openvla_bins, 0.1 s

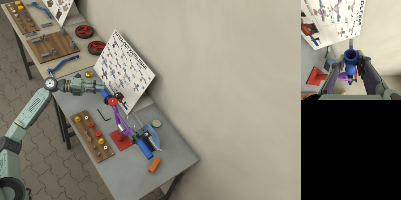R -251 -59 1367, 99 7 12, 13 -62 -77, 30. Base. Camera 1263, 14 -61 -78

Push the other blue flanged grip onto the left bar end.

131 130 127 128 128 128 0 128 128 128
